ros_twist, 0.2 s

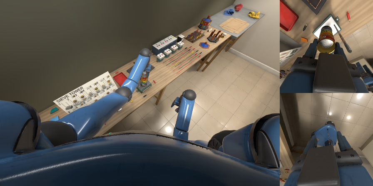R 381 -292 98, 0 0 -100, -43 -90 0, 69. L 634 -8 191, 0 0 -100, -17 -98 0, 58. Base. Camera 96 3 840, 48 2 -87, 5 -100 0

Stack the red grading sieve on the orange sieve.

right_twist: {linear: {x: 0.000, y: 0.000, z: 0.000}, angular: {x: 0.00, y: 0.00, z: 0.00}}
right_gripper: {position: 0.069}
left_twist: {linear: {x: 0.000, y: 0.001, z: -0.015}, angular: {x: 0.00, y: 0.00, z: 0.00}}
left_gripper: {position: 0.048}
cmd_vel: {linear: {x: 0.000, y: 0.000}, angular: {z: 0.00}}
